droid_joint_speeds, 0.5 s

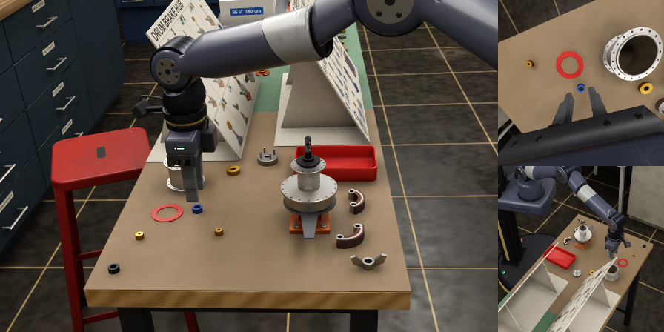R joints 32 71 34 0 75 -12, 613 -351 46, 0 -1 -100, -35 -94 1, 31. Torso joints 518. Camera 682 545 573, -16 -86 -48, -97 22 -7

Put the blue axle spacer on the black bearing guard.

[0.00, 0.06, 0.03, 0.01, -0.09, -0.01, 0.72, 0.000]
